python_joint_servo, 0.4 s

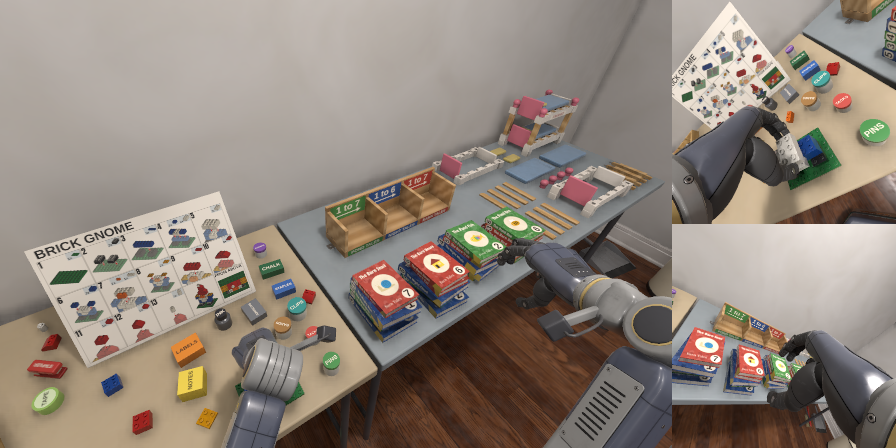R joints 35 15 15 123 40 -88 -33, 435 -382 313, 44 0 -90, 90 -1 44, 59, tips 15 10 124, 24 83 125, 7 84 125, -10 40 66, -21 39 60. L joints -80 14 54 99 -38 -80 44, 446 70 114, 0 0 -100, -92 -38 0, 42, tips 14 -17 124, 23 -74 125, 6 -74 125, -10 -42 56, -22 -42 51. Torso joints 650. Base. Camera 116 -14 761, 75 -12 -65, -15 -99 0
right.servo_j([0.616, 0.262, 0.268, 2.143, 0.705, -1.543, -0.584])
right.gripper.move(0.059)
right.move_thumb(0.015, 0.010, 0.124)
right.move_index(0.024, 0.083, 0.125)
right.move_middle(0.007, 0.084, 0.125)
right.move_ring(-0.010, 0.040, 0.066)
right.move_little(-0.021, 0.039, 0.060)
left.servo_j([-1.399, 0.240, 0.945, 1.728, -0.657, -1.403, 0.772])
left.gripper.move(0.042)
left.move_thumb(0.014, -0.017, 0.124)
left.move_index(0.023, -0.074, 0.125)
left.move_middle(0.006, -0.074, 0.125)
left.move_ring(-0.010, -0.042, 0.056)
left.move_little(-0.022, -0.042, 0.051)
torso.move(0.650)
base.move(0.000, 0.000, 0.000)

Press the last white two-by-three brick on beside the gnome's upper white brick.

right.gripper.move(0.058)
right.move_thumb(0.015, 0.009, 0.124)
right.move_ring(-0.010, 0.041, 0.066)
left.servo_j([-1.399, 0.238, 0.943, 1.710, -0.661, -1.383, 0.789])
left.gripper.move(0.028)
left.move_thumb(0.015, -0.035, 0.120)
left.move_index(0.023, -0.065, 0.124)
left.move_middle(0.006, -0.065, 0.123)
left.move_ring(-0.010, -0.043, 0.055)
left.move_little(-0.021, -0.041, 0.051)
